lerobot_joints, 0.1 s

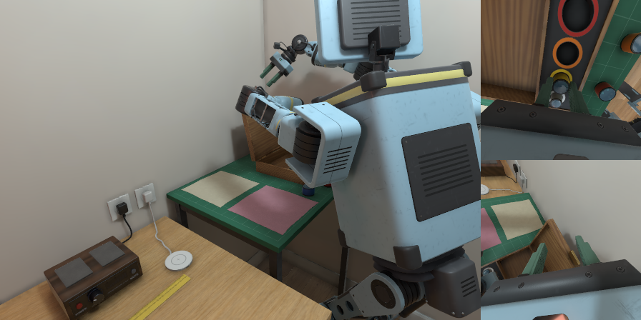R joints 136 1 -86 42 -61 65 -64, 654 85 1281, 32 67 -67, 86 9 51, 56. L joints 126 10 -112 97 -79 69 19, 449 0 930, 0 0 -100, -89 -45 0, 30. Torso joints 441. Base. Camera -519 671 1411, 87 -32 -37, -37 -93 -6
{"right_j1.pos": 135.7, "right_j2.pos": 1.3, "right_j3.pos": -86.0, "right_j4.pos": 41.8, "right_j5.pos": -60.7, "right_j6.pos": 65.1, "right_j7.pos": -64.3, "right_grip.pos": 51, "left_j1.pos": 125.9, "left_j2.pos": 9.9, "left_j3.pos": -112.3, "left_j4.pos": 96.6, "left_j5.pos": -78.6, "left_j6.pos": 69.1, "left_j7.pos": 18.9, "left_grip.pos": 28, "t1.pos": 441.2, "forward.pos": 0.0, "left.pos": 0.0, "turn_left.pos": 0.0}

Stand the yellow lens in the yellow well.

{"right_j1.pos": 135.7, "right_j2.pos": 1.3, "right_j3.pos": -86.0, "right_j4.pos": 41.9, "right_j5.pos": -60.7, "right_j6.pos": 65.1, "right_j7.pos": -64.3, "right_grip.pos": 51, "left_j1.pos": 125.5, "left_j2.pos": 9.8, "left_j3.pos": -112.6, "left_j4.pos": 96.5, "left_j5.pos": -79.0, "left_j6.pos": 68.8, "left_j7.pos": 19.1, "left_grip.pos": 19, "t1.pos": 441.2, "forward.pos": 0.0, "left.pos": 0.0, "turn_left.pos": 0.0}
